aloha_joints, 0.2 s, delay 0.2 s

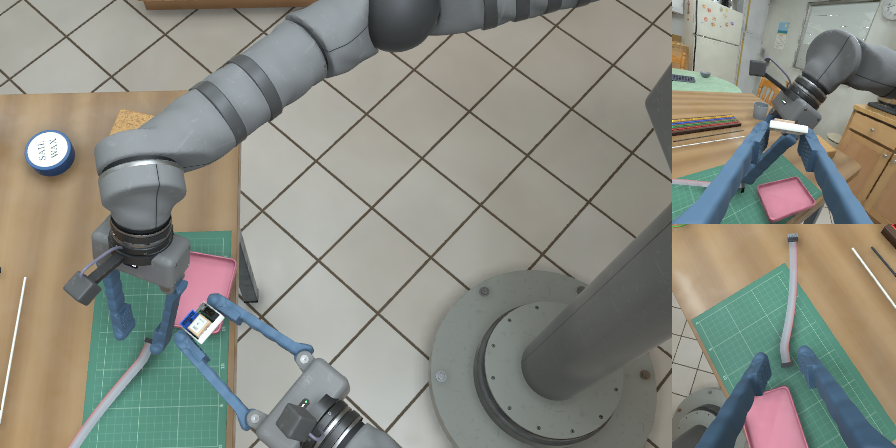R joints 78 7 -74 42 -119 79 -51, 751 3 923, 23 39 -89, 86 -51 0, 32. L joints 41 39 -50 103 -116 15 -10, 659 44 1042, 65 -76 -3, -75 -65 8, 34. Camera 563 275 1808, -7 -39 -92, -99 17 1
[0.722, 0.688, -0.872, 1.791, -2.030, 0.253, -0.181, 0.28, 1.368, 0.115, -1.293, 0.732, -2.068, 1.385, -0.888, 0.26]

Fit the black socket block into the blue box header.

[0.722, 0.688, -0.872, 1.791, -2.030, 0.253, -0.181, 0.20, 1.307, 0.107, -1.267, 0.703, -2.049, 1.298, -0.916, 0.26]
